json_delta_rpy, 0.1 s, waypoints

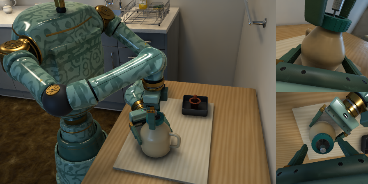R 551 -107 164, 0 1 -100, -33 94 1, 90. L 546 -102 69, 78 -57 -26, -59 -81 0, 110. Base. Camera 889 -693 699, -47 70 -54, 85 53 -6

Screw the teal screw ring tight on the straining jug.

{"right": {"position": {"x": -17.0, "y": -10.6, "z": 60.0}, "rotation": {"roll": -0.4, "pitch": -0.4, "yaw": 10.0}}, "left": {"position": {"x": -5.3, "y": 8.5, "z": 40.0}, "rotation": {"roll": 0.2, "pitch": -0.4, "yaw": -0.1}}, "base": {"forward": -0.5, "left": 0.4, "turn_left": 0.0}}
